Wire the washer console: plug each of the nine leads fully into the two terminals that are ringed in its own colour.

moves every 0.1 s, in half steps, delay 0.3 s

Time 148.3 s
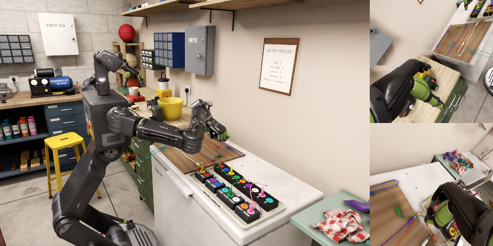C520 R548632547509598517586501448012t518528607i517566608m506543574r490540566l478539559e510600475 L412578659500600500400500499096t515512623i521394624m504394625r487393622l472396602e336583654

R499554528507536492500
R498562533507534492500
R498566536505528494500
R498562533504518495500
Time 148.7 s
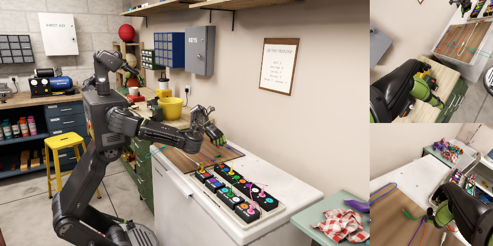C520 R549642554519596519568501427012t518528607i517566608m506543574r490540566l478539559e511606487 L412578658500600500400500499096t515512623i521394624m504394625r487393622l472396602e336582654

R499548526503508497500e490518533
R500532516e496506520
R499516507e498504511
R499506502502500501500
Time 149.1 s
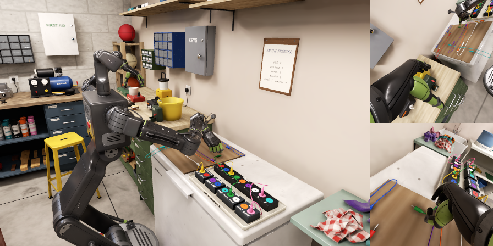C520 R549656562526595517554501416012t518528607i517566608m506543574r490540566l478539559e508615499 L412578659500600500400500499096t515512623i521394624m504394625r487393622l472396602e336582654

hold
hold
hold
hold
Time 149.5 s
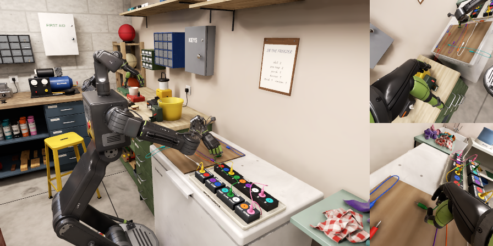C520 R549660564526595518553502415012t518528607i517566608m506543574r490540566l478539559e507616502 L412578658500600500400500499096t515512623i521394624m504394625r487393622l472396602e336583654

hold
R500498494
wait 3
R502504501500504500500
R505510504498506499500
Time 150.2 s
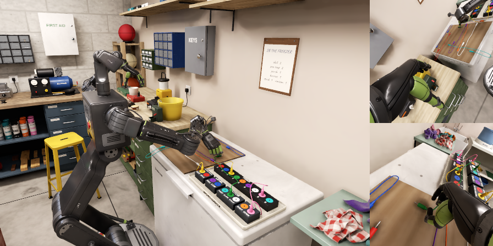C520 R549660563525595518553502415012t518528607i517566608m506543574r490540566l478539559e507616501 L412578658500600500400500499096t515512623i521394624m504394625r487393622l472396602e336583654

R508514507498508499500
R510516506498510499500
R509518505498510499500
R505520504500508500500
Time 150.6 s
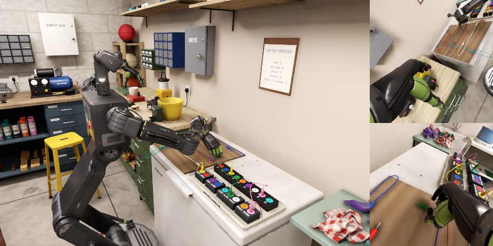C520 R549661564526595517551501414012t518528607i517566608m506543574r490540566l478539559e507616503 L412578658500600500400500499096t515512623i521394624m504394625r487393622l472396602e336583654

R503518500500504500500
R503514500500502500500
R501510498
R498508499
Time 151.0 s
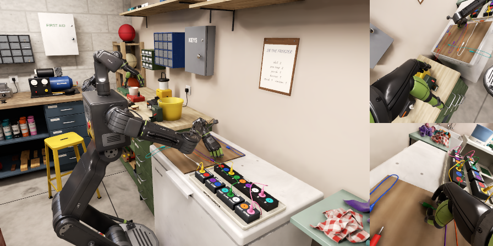C520 R551665565527595514545500411012t518528607i517566608m506543574r490540566l478539559e505618508 L412578659500600500400500499096t515512623i521394624m504394625r487393622l472396602e336583654

hold
hold
hold
hold
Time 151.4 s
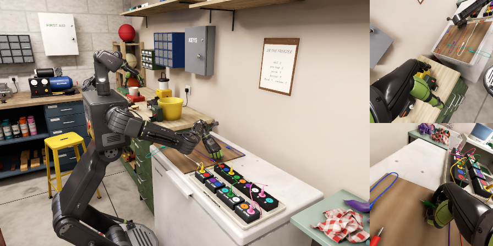C520 R552668566528595514544500410012t518528606i517566608m506543574r490540566l478539559e504619509 L412578658500600500400500499096t515512623i521394624m504394625r487393622l472396602e336583654

Rt499500501
hold
hold
R501498498t500504500i501495500
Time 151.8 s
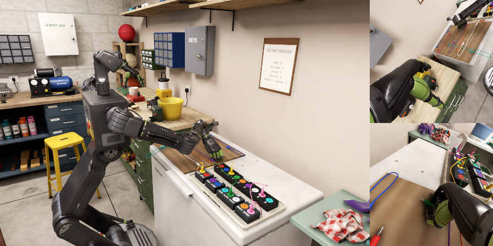C520 R552668566528595514544500410011t518528606i517566607m506543574r490540566l478539559e504619509 L412578658500600500400500499096t515512623i521394624m504394625r487393622l472396602e336583654

R501496498
R501496498t500504500i500495500
Ri500495500
Rt500502500i500495500
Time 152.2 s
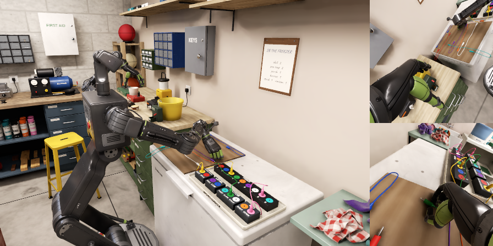C520 R552668566527595514544500410010t517529606i518565608m506543574r490540566l478539559e504619510 L412578658500600500400500499096t515512623i521394624m504394625r487393622l472396602e336583654

Rt500499500i501495500
Rt500498500i500499500
Rt500502498i500497498
Rt501507497i501494496m500500497r500500498l501500498
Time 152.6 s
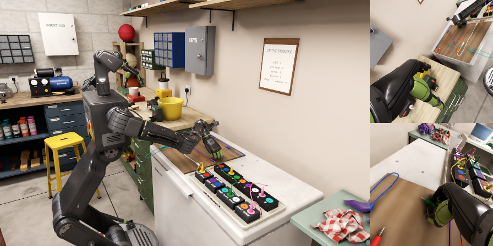C520 R552668566527595514544500410003t517533606i518559608m506543574r490540566l478539559e504618510 L412578659500600500400500499096t515512623i521394624m504394625r487393622l472396602e336583654

Rt501509497i502492496r500500497
Rm500500497l501500497
R500490497m500500497r500500497
R501468496500498500500t501508497m500500497r500500497l500500498
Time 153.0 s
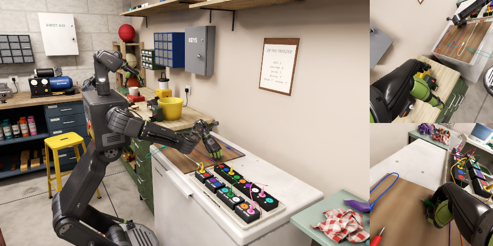C520 R552668566527595514544500410001t518534605i519556607m506543573r490540565l479539559e504618510 L412578659500600500400500499096t515512623i521394624m504394625r487393622l472396602e336583654

R502446491497494503500i500492496m500500497r500500497l500500498
R504432480492486509500m500500497r500500497l500500498
R508426470490476515500e523454470
R510428467487472518500m500500497r500501498l500501498e523450467
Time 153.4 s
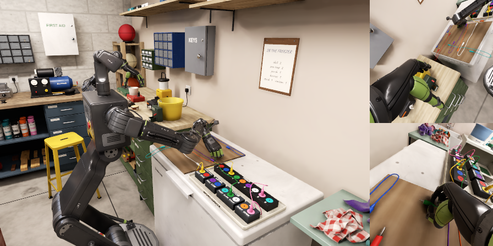C520 R552665566527595514545500411000t517535606i520556608m506544569r490540562l479540556e505617509 L412578659500600500400500499096t515512623i521394624m504394625r487393622l472396602e336583654

R510434467487472518500e519452469
R509440468487472518500e516452472
R509438468486472517500m500501498r500501498l500501499e515442473
R508442467486472517500e513432469
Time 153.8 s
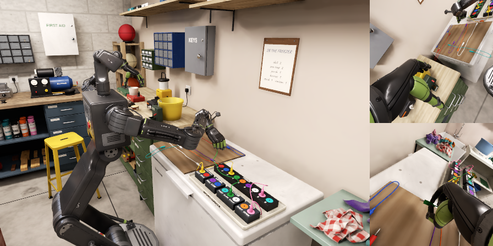C520 R553650561516598510559498419000t517535606i519556608m506544566r490540559l479540553e509608503 L412578658500600500400500499096t515512623i521394624m504394625r487393622l472396602e336582654

R509446463486472517500e510428467
R512460455485472514500r499502499l500501499e506444463
R515476446484472513500
R514490438482472511500
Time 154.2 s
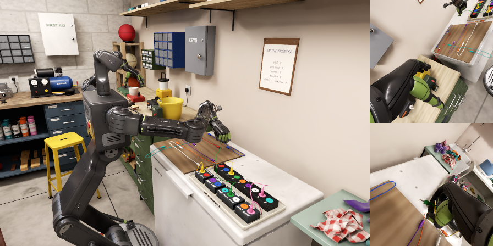C520 R555637554502600501575499434000t517535606i519556608m506544563r490541557l478541552e513596496 L412578659500600500400500499096t515512623i521394624m504394625r487393622l472396602e336582654

R514496435481472510500
R514498435481472510500
R515498434481472510500
R515498434481472507500
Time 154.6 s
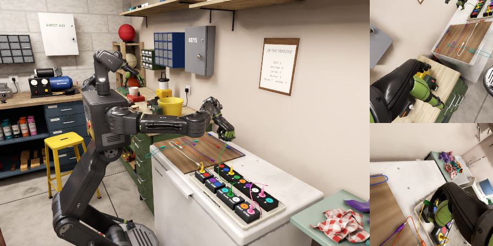C520 R557631542494599488587500451000t517535606i519556608m506545563r490543556l478542551e513588487 L412578658500600500400500499096t515512623i521394624m504394625r487393622l472396602e336582654

R512500434481472507500e492490451
R512500434481472507500e488490453
R512498434479472506500e488494455
R511500435479472503500e485496453
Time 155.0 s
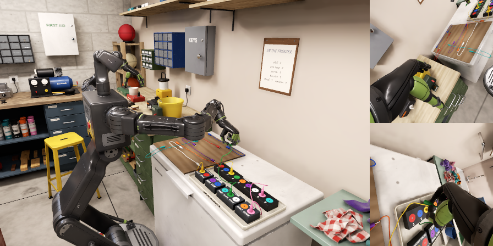C520 R561631528491596472596500471000t517535606i519556608m506545563r490543556l478542551e512587477 L412578658500600500400500499096t515512623i521394624m504394625r487393622l472396602e336582654

R511500435479472500500e482496450
R512500434479472500500e481496452
R510502437479472500500e479502450
R508510441479472500500e481510455
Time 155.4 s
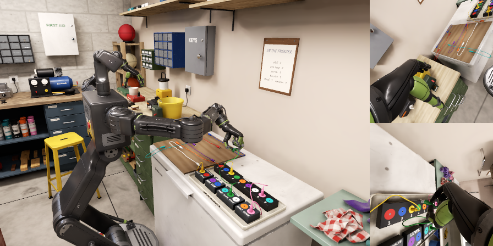C520 R564631513495590456600501492000t517535606i519556608m506545563r490543556l478542551e509585466 L412578658500600500400500499096t515512623i521394624m504394625r487393622l472396602e336582654

R506524450480474499500
R504548459483476498500
R503560469486480498500
R501556477491488498500
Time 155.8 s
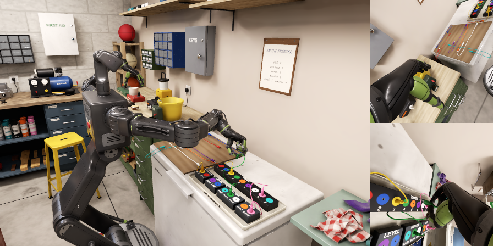C520 R567632499506581442599502513000t517535606i519556608m506545563r490543556l478542551e505585456 L412577658500600500400500499096t515512623i521394624m504394625r487393622l472396602e336582654

R500544487
R499528492500500500500
R500514494
hold
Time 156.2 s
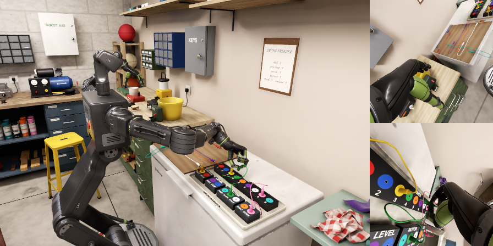C520 R568644492516574435596503527000t517535606i519556608m506545563r490543556l478542551e502589450 L412578658500600500400500499096t515512623i521394624m504394625r487393622l472396602e336583654

hold
hold
hold
hold
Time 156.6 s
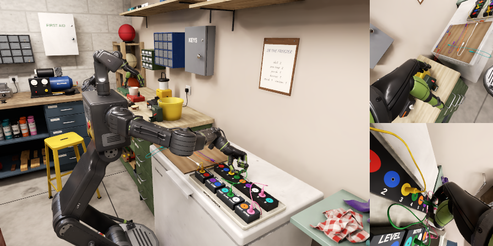C520 R568648491516574435596503527000t517535606i519556608m506545563r490543556l478542551e501591450 L412578658500600500400500499096t515512623i521394624m504394625r487393622l472396602e336583654

R497498500
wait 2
R496504510
R491508519
R494510516
R498510506
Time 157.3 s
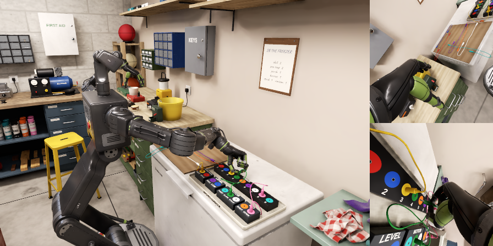C520 R568648491516574435596503527000t517535606i519556608m506545563r490543556l478542551e501591450 L412578658500600500400500499096t515512623i521394624m504394625r487393622l472396602e336583654

R503508497
R507506492
R507506492
R505506494
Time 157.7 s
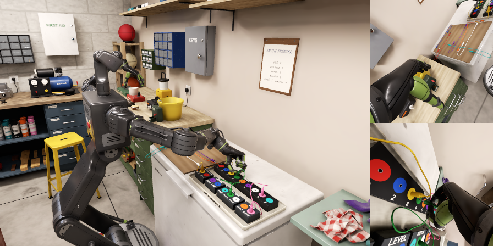C520 R567650494516574435596503527000t517535606i519556608m506545563r490543556l478542551e503592453 L412578658500600500400500499096t515512623i521394624m504394625r487393622l472396602e336583654

R501504498
R496500505
R494496510
R493496515
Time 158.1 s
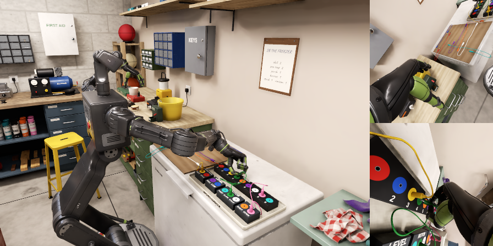C520 R569652493516574435596503527000t517535606i519556608m506545563r490543556l478542551e503592453 L412578658500600500400500499096t515512623i521394624m504394625r487393622l472396602e336583654

R491498519
R491500519e506494511
R491502513
R493502508
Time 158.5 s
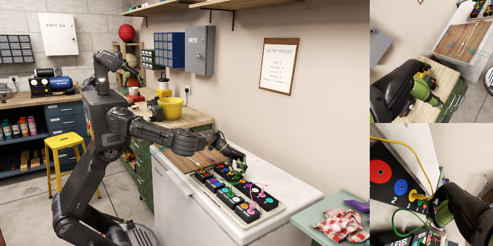C520 R568651495516574435596503527000t517535606i519556608m506545563r490543556l478542551e503592454 L412578658500600500400500499096t515512623i521394624m504394625r487393622l472396602e336582654

hold
R497502500
hold
hold
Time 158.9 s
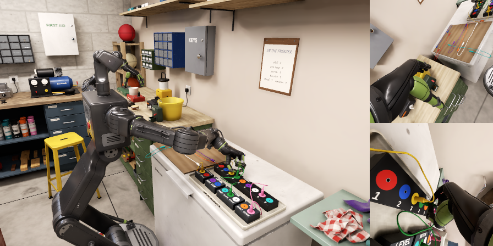C520 R567651498516574435596503527001t517535606i518556609m506545563r490543556l478542551e504592456 L412578658500600500400500499096t515512623i521394624m504394625r487393622l472396602e336583654

Rt502511495i502488493
R496504499t502512494i503488492
R496508499
R495510496t502513493i498487492
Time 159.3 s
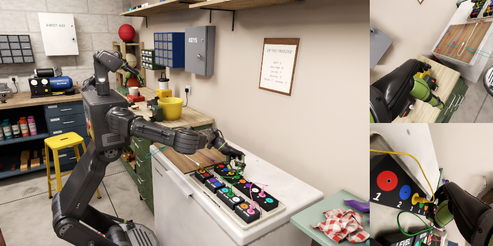C520 R567651498516574435596503527001t517535606i518556609m506545563r490543556l478542551e505592456 L412578658500600500400500499096t515512623i521394624m504394625r487393622l472396602e336583654

R498508496
R497510497
hold
hold
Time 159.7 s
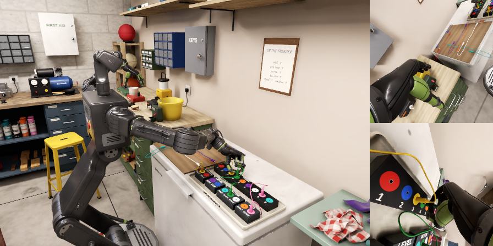C520 R567652498516574435596503527001t516535606i518557609m506545563r490543556l478542551e505592456 L412578658500600500400500499096t515512623i521394624m504394625r487393622l472396602e336583654

R498504496
hold
hold
R497500497t502509496i501491494m500500502r500499502l501499502
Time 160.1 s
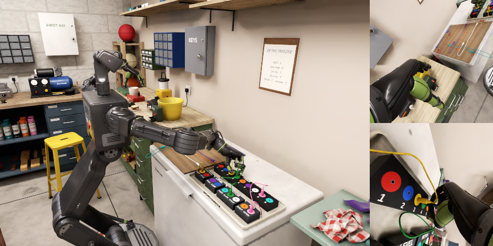C520 R567653499516574435596503527000t516535606i519557609m506545563r490543556l478542551e505592456 L412578658500600500400500499096t515512623i521394624m504394625r487393622l472396602e336583654

R498496499502500501500t502502498i500499497m500499507r500498506
R500492497513500503500t501498500i499504499m500500508l501497507
R500488494526502504500t501497500i499505499m500500506l500498504
R499484492533504505500t501496501i499505500m500500506r500500502
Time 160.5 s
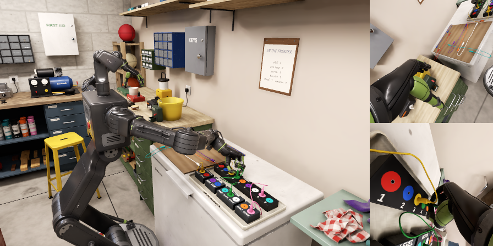C520 R567653498516574435596503527001t516535606i519557609m506545563r490542556l478542551e505593456 L412578658500600500400500499096t515512623i521394624m504394625r487393622l472396602e336583654

R501484490532504506500t500498501i499502500m500499504r500500502l500500502
R502484491532504506500m500500503
R502486491530504505500m500500502r500500502
R501490493519502503500r500500502l501500502
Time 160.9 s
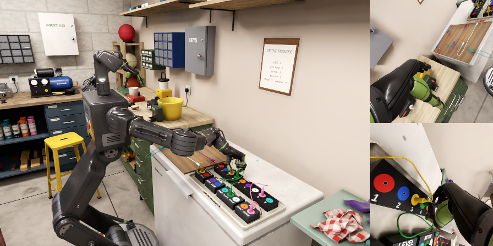C520 R567652498513584447597501526005t517532606i518561608m506544572r490541562l478539556e502591451 L412578658500600500400500499096t515512623i521394624m504394625r487393622l472396602e336583654

R498496496507500501500r500500502
Rm500500499
hold
R500498500
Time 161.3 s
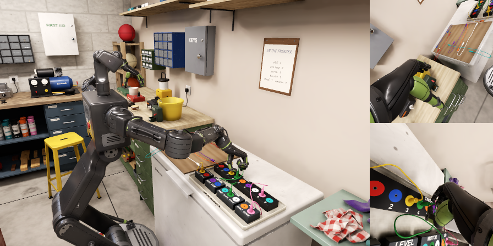C520 R567649497509593464597500524006t517532607i518562608m506543575r490541565l478539559e498590445 L412578658500600500400500499096t515512623i521394624m504394625r487393622l472396602e336583654

hold
Rt500505499i500495500
R497500500
R499500502t500504500i501495500
R499500502i501495500
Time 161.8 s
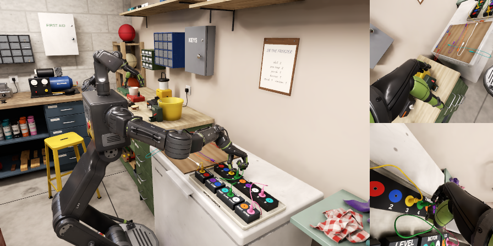C520 R567649497509593465597500524006t517532607i518562608m506543574r490541566l479539560e497590445 L412578658500600500400500499096t515512623i521394624m504394625r487393622l472396602e336583654

Rt500501500i501495500
R498500499t500499500i500495500
R498504499t500498500i500499500
R498512499t501504497i501495497m500500499r500500499l500500499
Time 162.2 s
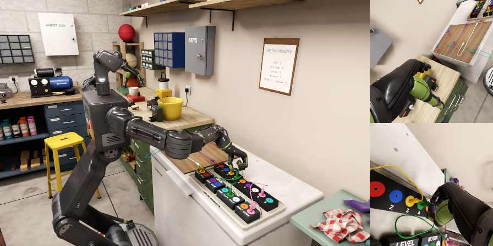C520 R567650498509593465597500524000t517536607i519556608m507543574r490541566l479539560e498590445 L412578658500600500400500499096t515512623i521394624m504394625r487393622l472396602e336583654

R498522499t501511494i502490494m500500497r500500497l500500497
R497530497t502516491i503486491m500500497
R497534495m500500497r500500497l501500497
R497538492m500500497r500500497l501501498
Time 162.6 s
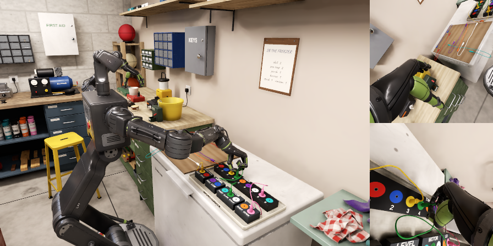C520 R567650498509593465597499524000t517535606i519553607m507543574r490541566l479539560e498590445 L412578658500600500400500499096t515512623i521394624m504394625r487393622l472396602e336583654

R500536494i503486492m500500497l501501498
R500540494m500500497r500500497l500500498
R500544494
R498544493498500506500m500500497r500501497l500500498
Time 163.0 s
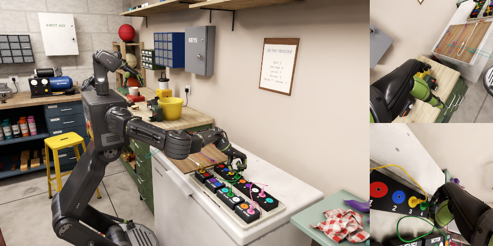C520 R567652498510593466597498524000t516535605i519553606m507543570r490541562l479540556e498591445 L411578658500600500400500499096t515512623i521394624m504394625r487393622l472396602e336583654

hold
R499544492496500507500
Rm500500497r500501498l500501498
hold
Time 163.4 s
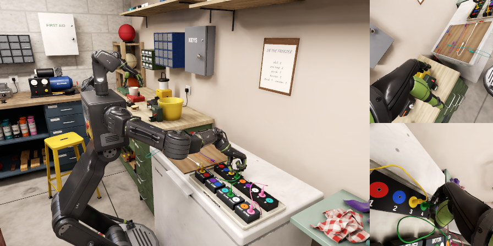C520 R567652499511594467597498524000t515536605i519554606m507544567r490541559l479540554e498592445 L410578658500600500400500499096t515512623i521394624m504394625r487393622l472396602e337582654

hold
hold
hold
hold
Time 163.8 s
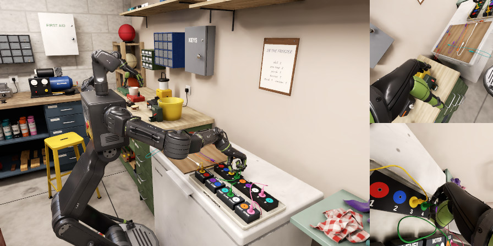C520 R567652499509594467597499524000t514536604i519554606m507544563r490542556l478541551e498592446 L411578658500600500400500499096t515512623i521394624m504394625r487393622l472396602e337582654

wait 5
R499520492t506514494i503487494m500501500r500501500
R499500492t505507498i501496498m500500504r500499502l500499501
R499488492t504497501i499507501m500499509r500498506l501499505
R497476497t503493501i499512501m500499506
R494462516t501491501i498513502l500499503
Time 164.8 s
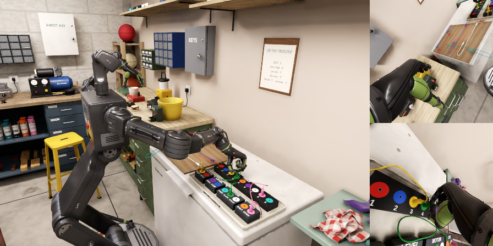C520 R567652499508594466597500525000t514536605i519553607m507544563r490542556l478541551e498592446 L411578658500600500400500499096t515512623i521394624m504394625r487393622l472396602e337583654

R490454536501500498500t500494501i499507501m499500504r500500502l500500502
R485436548504498501500t500498500r500500502
R481422552510494504500r500500502l500500502
R468434565516492506500t500501500r500500502e509478511
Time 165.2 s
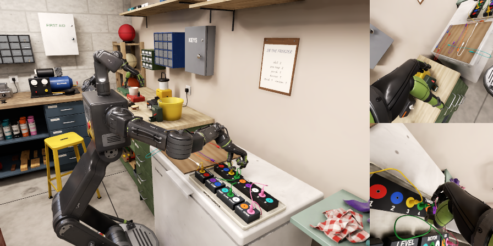C520 R566647500508594466597501524011t518528606i518565608m507543570r490540562l478539556e498590445 L412577658500600500400500499096t515512623i521394624m504394625r487393622l472396602e336583654

R452458574519490506500r500500502l500500502
R442480579519490506500r500500502
R437494583519490506500
R435500584519490509500
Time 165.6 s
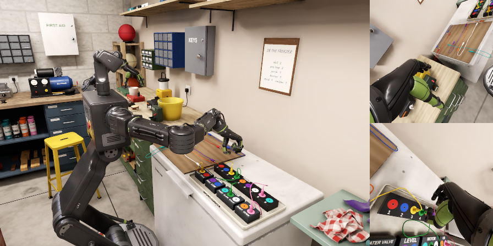C520 R561633514507596474596501529012t518528606i518566608m506543574r490540564l478539558e501587449 L412577658500600500400500499096t515512623i521394624m504394625r487393622l472396602e336582654

R437502583519488509500
R438510581518488507500e517504533
R438516581518490507500e517506533
R439520582519490509500e517514538
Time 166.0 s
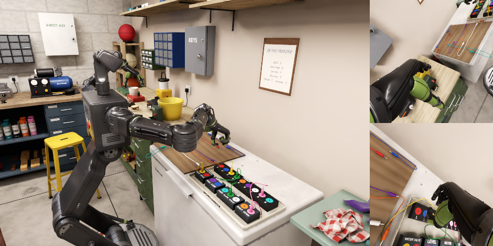C520 R547632533503599489593501537011t518528607i518566608m506543574r490540566l478540559e503587453 L412578658500600500400500499096t515512623i521394624m504394625r487393622l472396602e336582654

R441526581519490509500e516522540
R439528580519490509500e515524544
R439528580519490509500e513526546
R440530578518490510500e512528550
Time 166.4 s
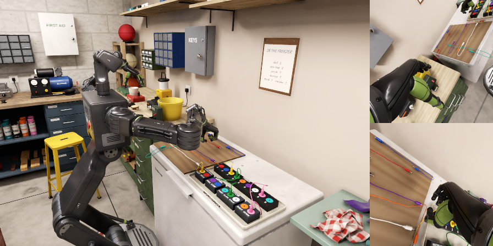C520 R533636552498600502590501544011t518528607i518566608m506543574r490540566l478540559e507589461 L412578658500600500400500499096t515512623i521394624m504394625r487393622l472396602e336582654

R440530578518490510500e510530553
R440528578516490509500
R440530578516490509500
R440530578516490512500
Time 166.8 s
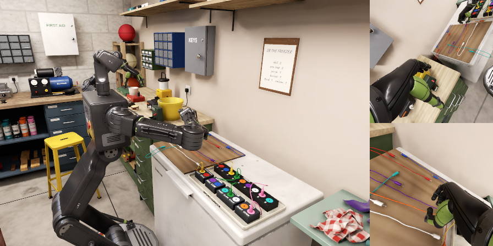C520 R520643570490598515586501551011t518528607i518566608m506543574r490540566l478540559e510595472 L412578658500600500400500499096t515512623i521394624m504394625r487393622l472396602e336583654

R440530578516490512500e497538558
R442536577516490509500e493540560
R447544571515492507500e487544560
R456546557509494505500
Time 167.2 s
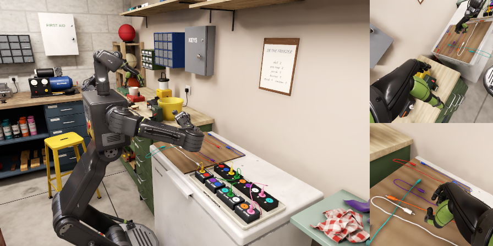C520 R507649589481595525582501558011t518528607i518566608m506543574r490540566l478540559e511603484 L412578659500600500400500499096t515512623i521394624m504394625r487393622l472396602e336582654

R468540541
R481530526503500500500
R490518512
R495506503
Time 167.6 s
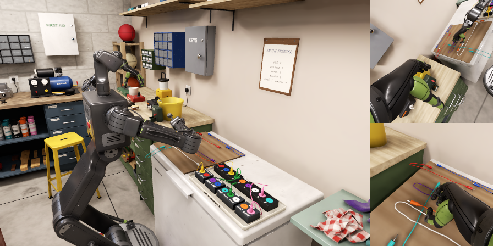C520 R496659604475592531578500562011t518528606i518566608m506543574r490540566l478540559e509612497 L412578659500600500400500499096t515512623i521394624m504394625r487393622l472396602e336583654

R498500499500500500500
hold
hold
hold
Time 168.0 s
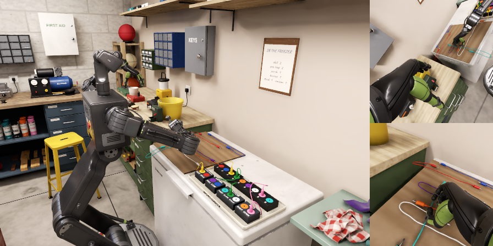C520 R494663607475591532578500562011t518528606i518566608m506543574r490540566l478540559e507616501 L412578658500600500400500499096t515512623i521394624m504394625r487393622l472396602e336583654

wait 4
R496498502
R491498508502500501500
R488500514
R487502515502498501500
R485504514
R487508512
